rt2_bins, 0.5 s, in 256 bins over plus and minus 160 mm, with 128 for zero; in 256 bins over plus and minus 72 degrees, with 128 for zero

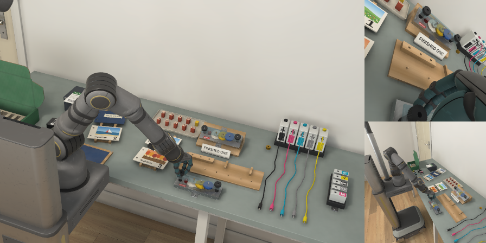R 295 -331 54, 0 0 -100, 88 -48 0, 16, tips 10 24 105, 20 53 106, 5 52 105. Base. Camera -949 -703 1166, 79 24 -56, 34 -94 7

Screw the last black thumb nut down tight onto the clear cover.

0 127 128 128 128 128 38 253 128 127 128 128 127 127 127 128 127 128 128 128
